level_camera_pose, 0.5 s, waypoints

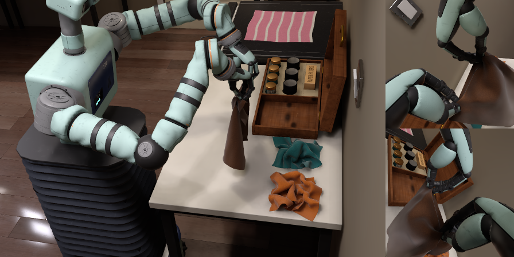R 59 790 1114, 0 100 0, 90 0 43, 0, tips 10 38 102, 17 42 104, 4 45 104. L 81 790 1202, -1 100 1, -82 -1 58, 0, tips 14 -36 103, 18 -47 105, 3 -45 104. Base. Camera 1087, -6 62 78, 100 10 0
R515698529500600500590500543000t500500500i500500500m500500500 L520697550499600501418499558000t500500500i500500500m500500500 B500500500

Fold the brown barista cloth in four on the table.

Rt506522487i499485492m500490495 Lt503476487i498519490m501507496
